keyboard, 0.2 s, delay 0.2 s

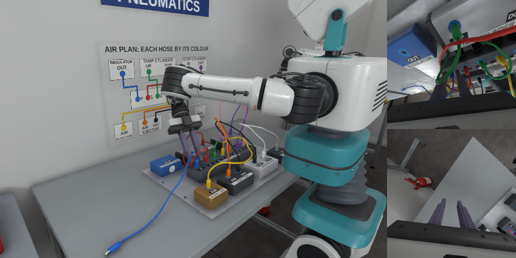R 483 289 1272, 0 100 0, -31 0 -95, 36. L 9 398 798, 30 76 -58, 89 -2 45, 27. Base. Camera 462, 0 33 94, 100 -1 0

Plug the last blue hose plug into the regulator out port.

L> a21 r19 s5 i4 e1 j1
